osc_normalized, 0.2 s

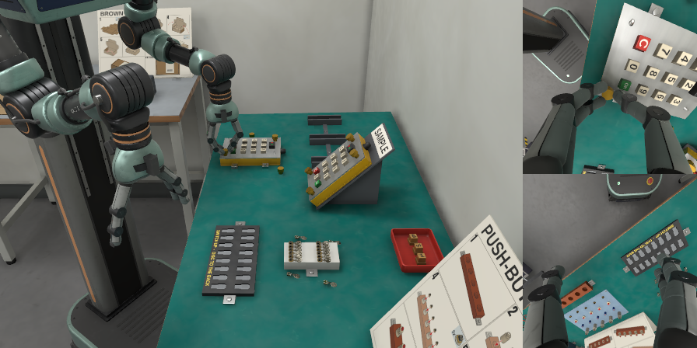R 477 -204 202, 0 0 -100, 0 100 0, 126, tips 0 -75 146, 12 74 147, -12 74 147. L 239 254 53, 0 0 -100, 65 76 0, 8, tips 0 13 145, 12 -12 147, -12 -13 146. Base. Camera 1031 -570 679, -53 66 -54, 79 61 -4

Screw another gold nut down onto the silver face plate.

[0.000, 0.000, 0.000, 0.000, 0.000, 0.000, -1.00, 0.000, 0.000, 0.000, 0.000, 0.000, 0.000, 0.000, 0.000, 0.000, 0.001, -0.004, 0.000, 0.010, 0.011, -0.660, 1.00, 0.000, 0.000, 0.000, 0.000, 0.000, 0.000, 0.000, 0.000, 0.000, 0.000, 0.000, 0.000]
